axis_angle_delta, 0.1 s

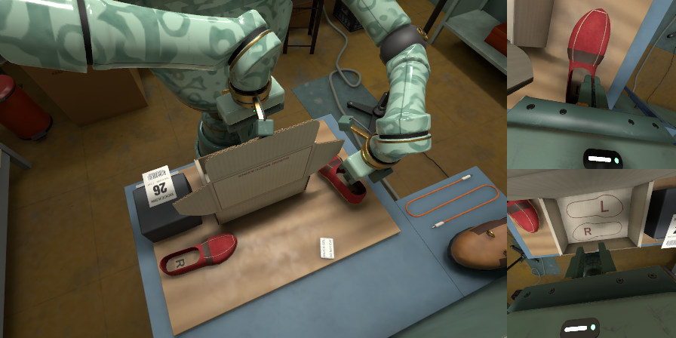R 358 -26 182, 0 0 -100, 11 -99 0, 26. L 474 175 67, -18 -3 -98, -14 99 0, 4. Base. Camera 667 -138 635, -46 16 -87, 38 93 -2

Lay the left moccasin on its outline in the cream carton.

right position: 0.9 -5.3 -0.5; rotation: -0.06 0.00 1.00 8.0
left position: -1.3 2.3 2.8; rotation: 0.00 -0.14 0.99 14.1; gripper: 0.0
base: 0.0 0.0 0.0
